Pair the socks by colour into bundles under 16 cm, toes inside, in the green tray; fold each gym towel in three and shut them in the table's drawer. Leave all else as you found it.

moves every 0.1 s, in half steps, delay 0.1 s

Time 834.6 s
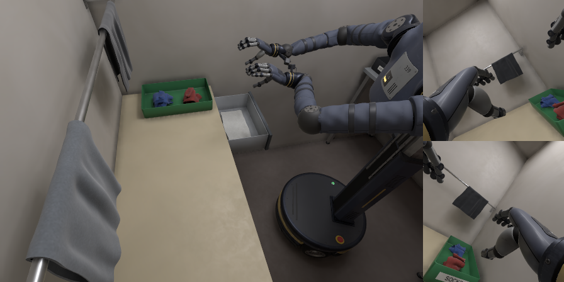C550 R542638507411543488458410491078t515500624i521594626m504593625r487594622l473591609e671626534 L546638458409542505542591506078t515500625i521407626m504407625r487406622l473406607e583626379

R507488494495502530500 L499488498500504531500e508520490
R507488494496502532500 L499488498500506531500e508520490
R505490497497502530500 L499490498497506530500e507520488
R505490497497502530500 L499490496497504530500e508520490
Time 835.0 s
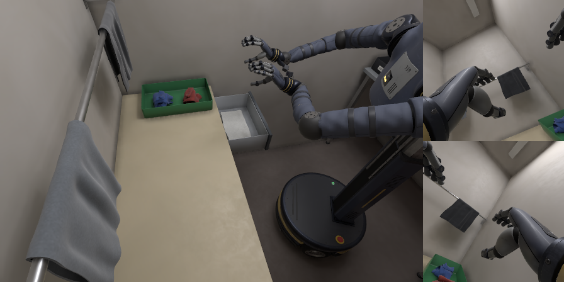C550 R543634506403520488480402494078t515500624i521594626m504593625r487594622l473591609e669630531 L545634458402519508520598504078t515500625i521407626m504407625r487406622l473406607e585630377

R505492497497502530500 L499492496500504531500e508520490
R505492497497502530500 L499490496500504531500e506516492
R505492497497502530500 L497492497499506529500e508516492
R505492495497502530500 L497492497499506529500e509516494
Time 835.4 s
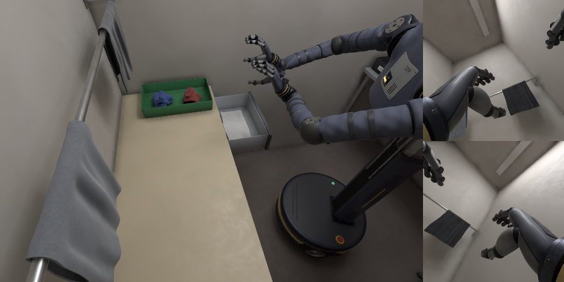C550 R545631505401497489503400497078t515500624i521594626m504593625r487594622l473591609e666636528 L545631457401496511496600502078t515500625i521407626m504407625r487406622l473406607e587635375

R505494495497502530500e466514482 L497494497497504530500e509514496
R505496495497502528500e463504487 L497496497499504527500e510514497
R503494497498502523500e466500488 L497496497500504523500e510514499
R501496498498500515500 L499498498500502516500
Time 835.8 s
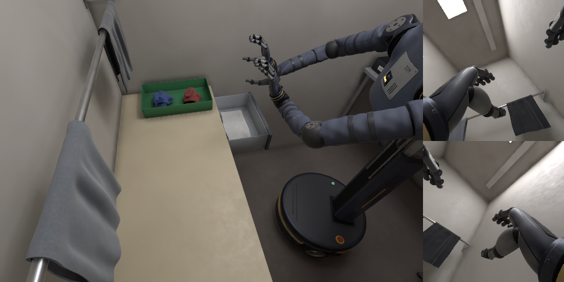C550 R546630504403476491524403498078t515500624i521594626m504593625r487594622l473591609e659639523 L544629457404475515475597502078t515500625i521407626m504407625r487406622l473406607e589638374

R500498500498500509500e484498496 L500498500501502510500e506508500
hold
hold
hold
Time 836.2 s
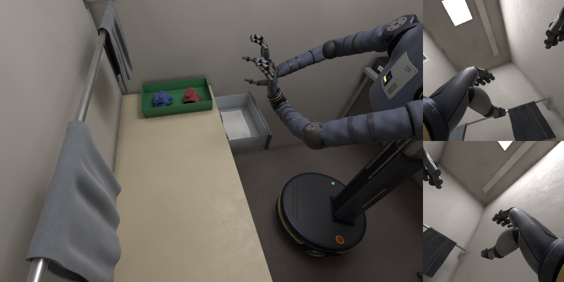C550 R546629504405470492530405499078t515500624i521594626m504593625r487594622l473591609e655639522 L544629457406469516469595502078t515500625i521407626m504407625r487406622l473406607e590640374

B502500500
B509500503
B519500507
R494504500500500500500 B529500511
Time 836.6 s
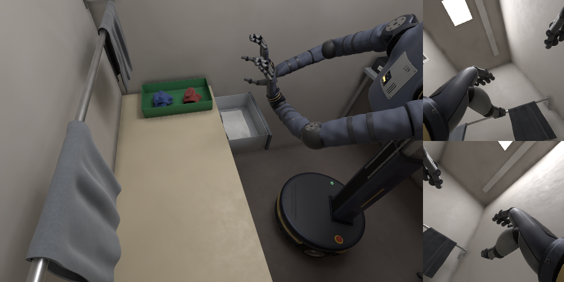C550 R544628504405470491530405499078t515500624i521594626m504593625r487594622l473591609e653639522 L542628457406469516469595502078t515500625i521407626m504407625r487406622l473406607e589640374

B538500514
B547501518
B554501521
L497500497 B558501521
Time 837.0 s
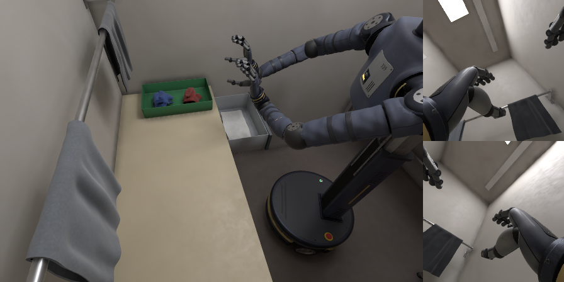C550 R520629501406470486531405501078t515500624i521594626m504593625r487594622l473591609e632639525 L521629454405469511469595500078t515500625i521407626m504407625r487406622l473406607e574640374

B562501522
R498500498 B566502524
B567502525
B566502523
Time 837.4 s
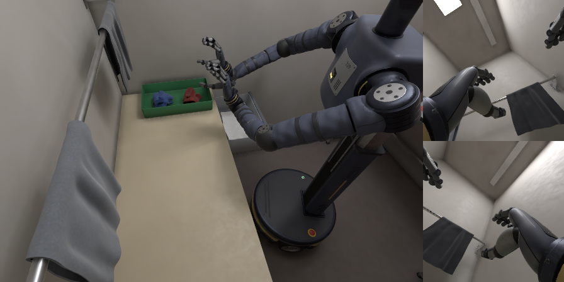C550 R486629495407470480530405503078t515500624i521594626m504593625r487594622l473591609e596639527 L490629448405469504469595498078t515500625i521407626m504407625r487406622l473406607e549640372

B564501522
B560501521
B555501521
R504498500 B548501518
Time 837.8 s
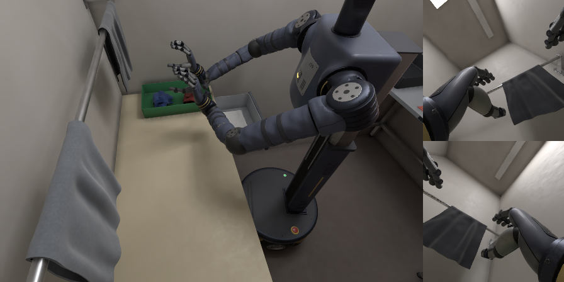C550 R452629487408470473530405505078t515500624i521594626m504593625r487594622l473591609e560639526 L460629440405469498470595496078t515500625i521407626m504407625r487406622l473406607e524640369

R504498500 L504498500 B541501515
B533501511
B523500507
B513500503
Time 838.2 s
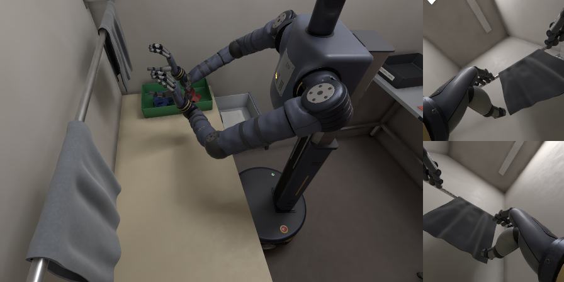C550 R431629480410470469529405506078t515500624i521594626m504593625r487594622l473591609e535639524 L441629434405470493470595495078t515500625i521407626m504407625r487406622l473406607e507640365

hold
hold
hold
hold
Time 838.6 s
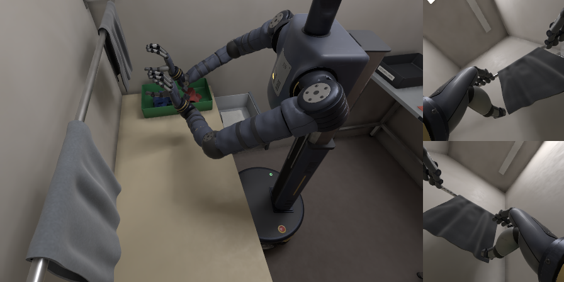C550 R430629480410470469530405507078t515500624i521594626m504593625r487594622l473591609e531639524 L440629434405469493470595494078t515500625i521407626m504407625r487406622l473406607e504640365

hold
L498502500
hold
hold
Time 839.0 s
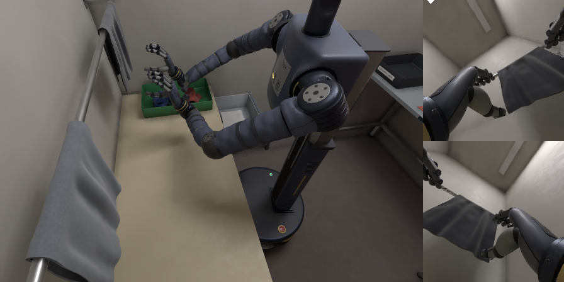C550 R430629480410470469530405507078t515500624i521594626m504593625r487594622l473591609e531639524 L440629434405469493470595494078t515500625i521407626m504407625r487406622l473406607e504640365

hold
hold
R496500500500502500500 L496500500500502500500
R494502502498504500500 L494500500498504500500e502506498
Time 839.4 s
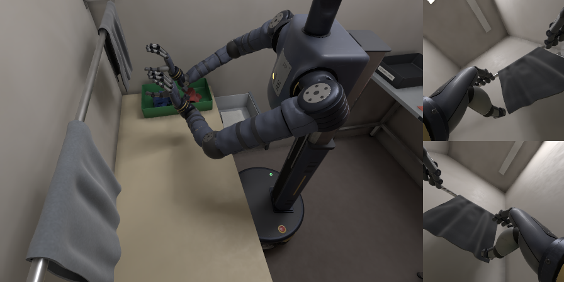C550 R430629480410470469530405507078t515500624i521594626m504593625r487594622l473591609e531639524 L440629434405469493470595494078t515500625i521407626m504407625r487406622l473406607e504640365

R488502502496508502500 L488498500496506502500e504506496
R480502502496514502500 L482498500496510502500e500502496
R472504502494516502500 L474498500496512502500
R468504502494518504500 L470498500494512504500
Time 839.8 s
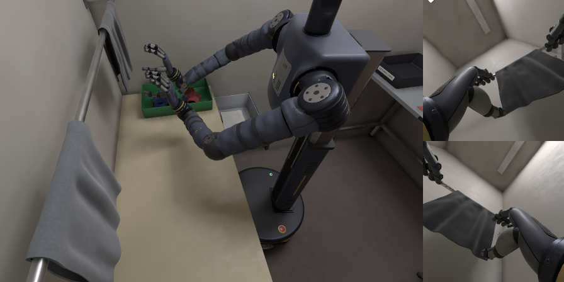C550 R426629481408468477531405507078t515500624i521594626m504593625r487594622l473591609e529640521 L436629434405468500468595494078t515500625i521407626m504407625r487406622l473406607e505640364

R464502500494518504500 L468498500494514504500
R464502498494518502500 L468498498494514502500
R462502496496514502500 L466498496496510502500
R460500496496508502500 L462500494498508502500
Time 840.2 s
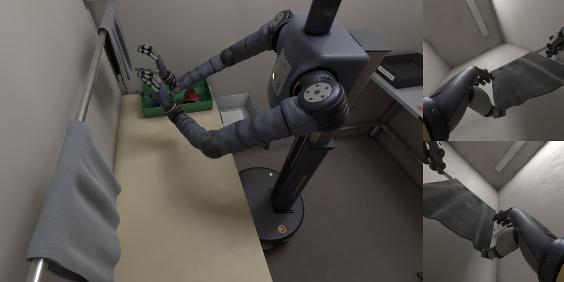C550 R418630482407465491535406507078t515500624i521594626m504593625r487594622l473591609e524643512 L429628435407466510465593493078t515500625i521407626m504407625r487406622l473406607e502637363

R458500496496506502500 L462498496498506502500
R458500496 L462498496
R462500494500502500500 L464498496498502500500
R470500492500502500500 L472498496
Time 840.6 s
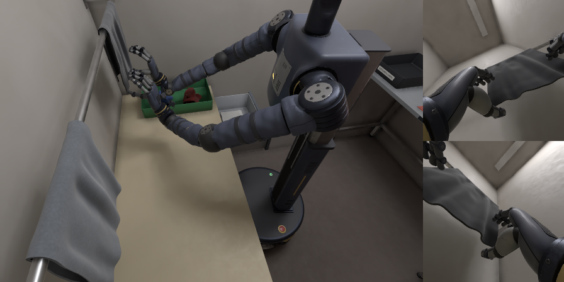C550 R409630481407463495537407507078t515500624i521594626m504593625r487594622l473591609e515642501 L420628434407465514464593493078t515500625i521407626m504407625r487406622l473406607e501635368

R480500492498502500500e476486474 L480500496
R486500496e480482488 L488500496500500500500
R494500502500502500500e488488496
hold
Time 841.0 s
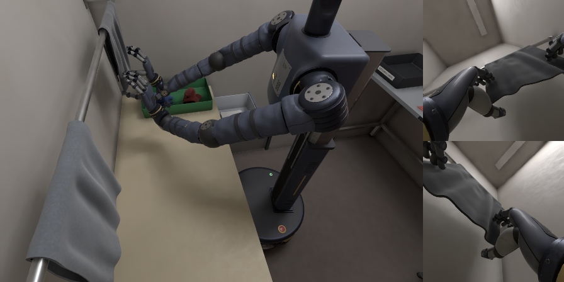C550 R405630480407463496537407507078t515500624i521594626m504593625r487594622l473591609e509639495 L416628433408465515463593493078t515500625i521407626m504407625r487406622l473406607e501634372

R500498500
hold
hold
hold
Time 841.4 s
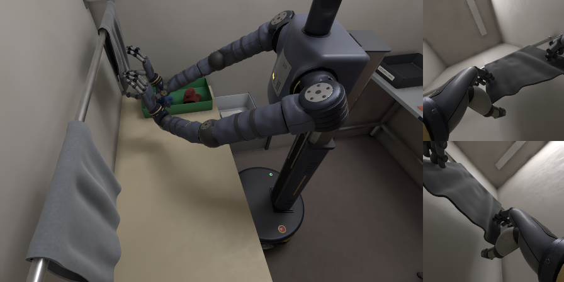C550 R404630480407463496537407507078t515500624i521594626m504593625r487594622l473591609e509639495 L417628433408465515463593493078t515500625i521407626m504407625r487406622l473406607e501634372

hold
hold
hold
hold
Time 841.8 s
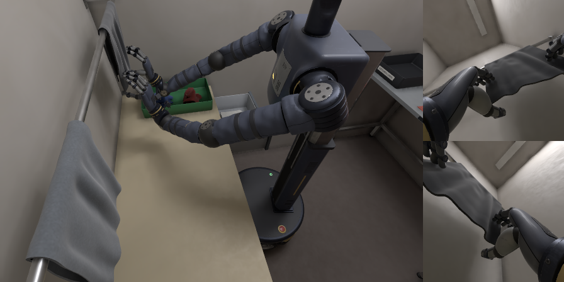C550 R404630480407463496537407507078t515500624i521594626m504593625r487594622l473591609e509639495 L417628433408465515463593493078t515500625i521407626m504407625r487406622l473406607e501634372

hold
hold
hold
hold
R502492500t500505500i500496500m500495500r500495500l500495501 L500492500t500496500i500503500m500505500r500505500l500511502
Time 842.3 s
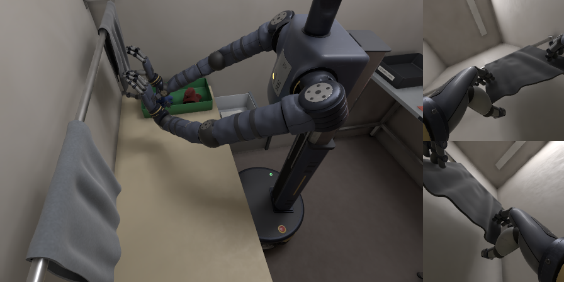C550 R404630480407463496537407507078t515500624i521594626m504593625r487594622l473591609e509639495 L417628433408465515463593493078t515500625i521407626m504407625r487406622l473406607e501634372

R502486498l500495501 L500486500
R500486500t500505500m500495500r500495500l499497500 L500484500t500496500m500505500r500505500l500509501
R500486500t500505500i500496500m500495500r500495500l499502499 L500486500t500496500i500503500m500505500r500505500l500506500
Rt500505500m500495500r500495500l499503498 Lt500496500m500505500r500505500l500506500
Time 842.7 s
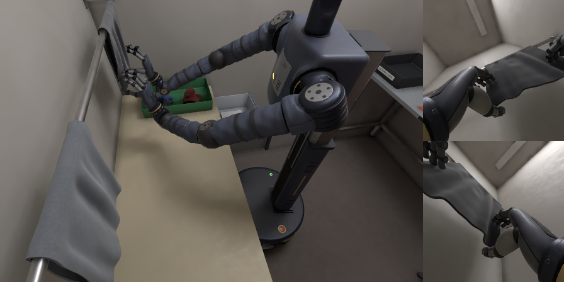C550 R405628480407463496537407507069t515505624i521590626m504588625r487588622l473582611e509638497 L416625433408465515463593493070t515496624i521409626m504412625r487412622l473417609e501633370

Rt500504500i500497500m500495500r500495500l499503498 Lt500496500m500505500r500505500l500506500
R500502500t500504500i500496500m500495500r500495500l499508498 L502502500t500496500i500503500m500505500r500505500l500506500
R502502500t500505500m500495500r500495500 Lt500496500m500505500r500505500l500506500
Ri500496500m500495500r500495500 L502502500t500496500i500503500m500505500r500505500l500506500
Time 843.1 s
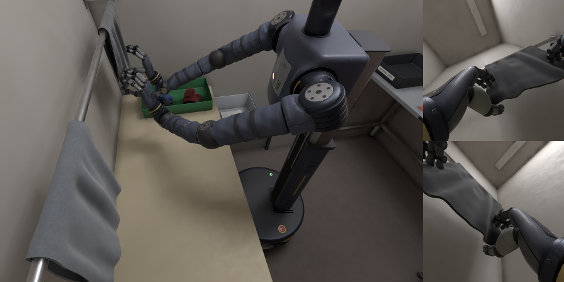C550 R405627480407463496537407507057t515511624i521585626m504581625r487582622l473586610e509638498 L417625433408465515464593493060t515491625i521413626m504419625r487418622l473426609e500633370

R502502500t500504500i500496500m500495500r500495500 Lt500495500i500503500m500505500r500505500l500505500
Rt500504500i500496500m500495500r500495500 L502502500i500503500m500505500r500505500l500505500
Rt500504500i500495500m500495500r500495500 Lt500495500i500503500m500505500r500505500l500505500
R500502500t500504500i500495500m500495500r500495500 L500502500t500495500i500504500m500505500r500505500l500505500
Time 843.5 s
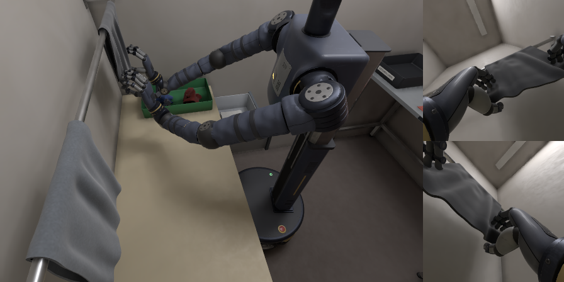C550 R405627480407463496537407507047t515516624i521580626m504575625r488575622l472590609e509638498 L417625433408465515463593493050t515486624i521417626m504425625r487425622l472432609e500633370

Rt500504500i500495500m500495500r500495500 Lt500495500i500504500m500505500r500505500l500505500
Rt500504500i500494500m500495500r500495500 L502502500t500495500i500505500m500505500r500505500l500505500
R502500498t499504500i500494500m500495500r500495500 Lt500495500i500506500m500505500r500505500l500505500
R502502498t499504500i500494500m500495500r500495500 Lt500495500i500506500m500505500r500505500l500505500
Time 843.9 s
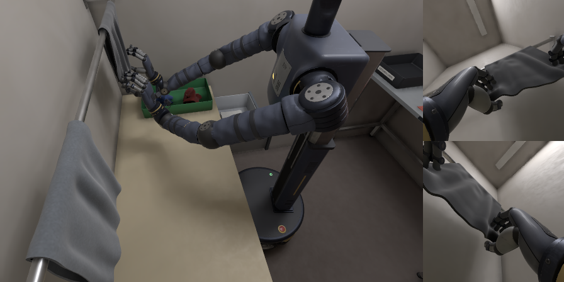C550 R405628480407463496537407507035t515520624i521573626m504568625r488569622l472590609e509638498 L417626433408465515463593493038t515479625i521422626m504432626r487431622l472439609e501633370

Rt500504500i500494500m500495500r500495500 L500502500t500495500i500507500m500505500r500505500l500505500
R500502500t500504500i500494500m500495500r500495500 Lt500495500i500507500m500506500r500505500l500505500
Rt500504500i500493500m500495500r500495500 Lt500495500i500507500m500506500r500505500l500505500
R502502500t500504500i500493500m500495500r500495500 L502500500t500494500i500507500m500506500r500505500l501505500
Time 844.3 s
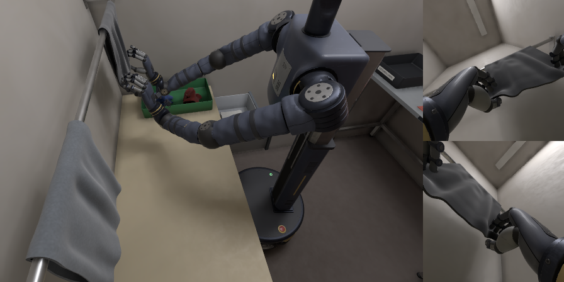C550 R405628480407463496537407507024t515525625i521565626m504562625r488562622l472590609e509638497 L417626433408465515463593493024t515473625i521431626m504439626r487438622l472445609e501633370

Rt500505500i500493500m500495500r500495500 L502502500t500494500i500507500m500506500r500505500l501505500
Rt500505500i500493500m500495500r500495500 Lt500494500i500507500m500506500r500505500
Rt500505500i500493500m500495500r500495500 Lt499494500i500507500m500506500r500505500
R502502500t500505500i500492499m500494500r500494500 L502502500t499494499i500507499m500506499r500505500
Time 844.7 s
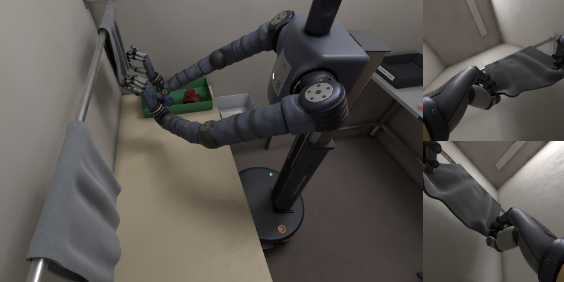C550 R405629480407463496537407507011t515530625i521557626m504556626r488556622l472590609e510639497 L417626433408465515463593493008t516466625i521440626m504446626r487444622l473451609e501633370

Rt500505500i500492499m500494500r500494500 Lt500494499i500508499m500506499r500505500
R500502500t500506499i500493498m500494499r500494500 Lt500495500i500507500r500506500
R500502500t500507499m500495499r500495500 Lt500495500i500506500r500505500
Rt501506499 L500502500t500498499i500507498
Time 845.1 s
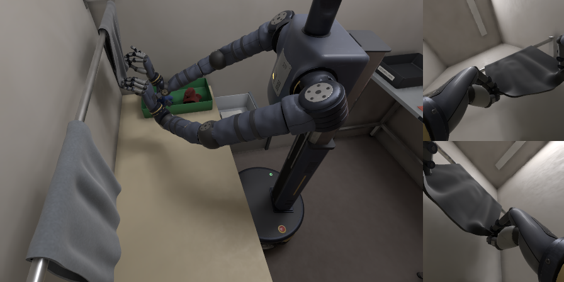C550 R405629480407463496537407507002t514533625i521549625m504549626r488549622l472590609e510639497 L417627433408465515463593493000t515464625i521446626m504450626r487451622l473451609e501634370

R502502500t502517495i499493497m500496498 Lt502483494i499510496m500506497
Rt504530488i498485494m501492496l500499500 Lt504469487i498516493m501510495
Rt505540480i498480490m501489494 Lt506458479i497520490m501512494
Rl500498501
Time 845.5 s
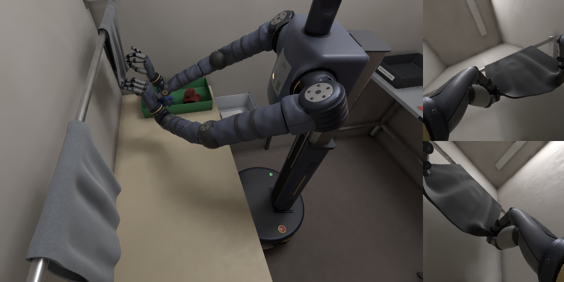C550 R406629480407463496537407507000t515534625i522548625m504548626r488547622l472589609e510639497 L417627434408465515463593493000t514465625i521450626m505452626r487453622l473451609e501634371

Rl500497501 L500500498
hold
Rl501500500
Rl500501500 Lm500512493
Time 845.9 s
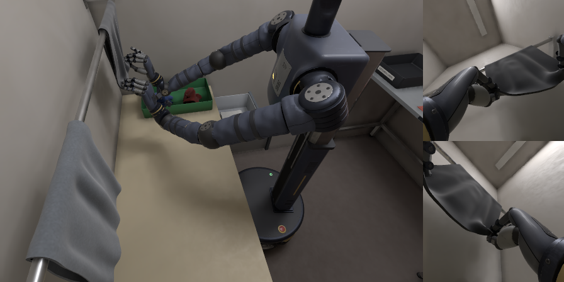C550 R406629480407463496537407507000t515535625i521549625m507549626r488547622l472586610e510639497 L417627433408465515463593493000t515462625i522448626m505452626r487453622l473451609e501634371

hold
Rl500501500
hold
hold
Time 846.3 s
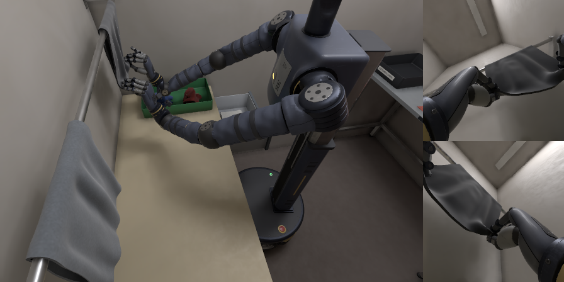C550 R406629480407463496537407507000t515535625i521549625m507549626r488546622l472588610e510639497 L417627433408465515463593493000t515462625i522448626m505452626r487453622l473451609e501634371

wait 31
R502498502r500501500
R504496502t502526490i499491496m497499498r499506502l500503499
R504494500t500490502i501524504m497523503r496533505l500509497
R504494500t500460501i500551501m500552501r499549502l499513494
Rt500449498i500548499m499547500r500544498
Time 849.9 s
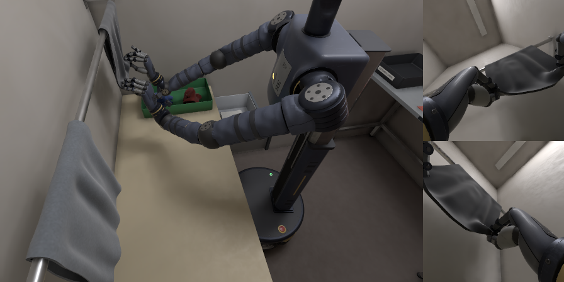C550 R406629481407463496537407507003t515537625i521554627m505555627r486558625l472592608e510639499 L417627433408465515463593493000t515462625i522448626m505452626r487453622l473451609e501634371

R502500500t500463496i499532495m499527497r500525496l501506497
Rt500485497m499513497r502514496l500506497
Rl500506497
Rm500504499
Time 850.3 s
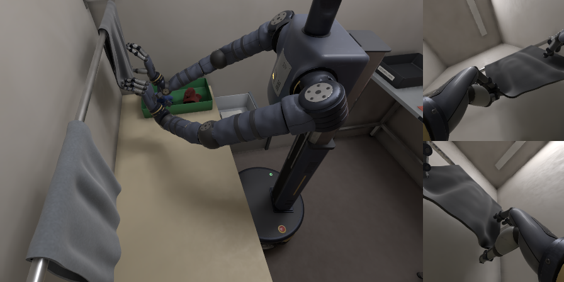C550 R406628481407463496537407507096t515488623i521604625m504602627r486603623l472600605e511639499 L417627433408465515463593493000t515462625i522448626m505452626r487453622l473451609e501634371

hold
hold
hold
hold
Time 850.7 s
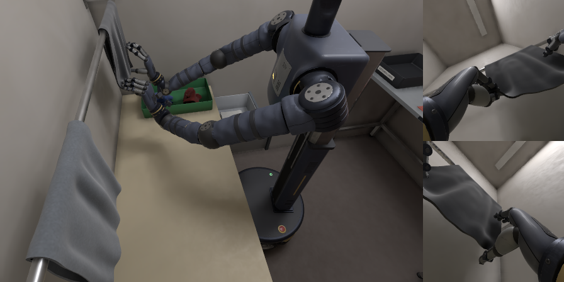C550 R407628481407463496537407507096t515487623i521606624m504606626r488607621l472604602e511639499 L417627433408465515463593493000t515462625i522448626m505452626r487453622l473451609e501634371

hold
hold
hold
hold
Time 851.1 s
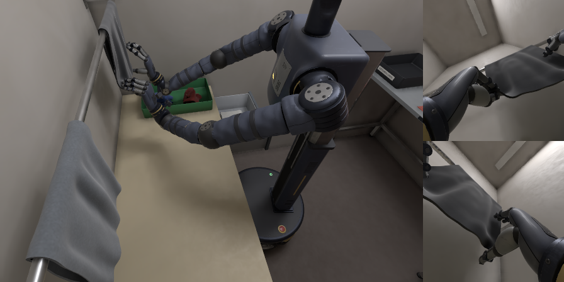C550 R406628481407463496537407507096t515487623i521606624m504606626r488607621l472604602e511639499 L417627433408465515463593493000t515462625i522448626m505452626r487453622l473451609e501634371

hold
hold
hold
hold
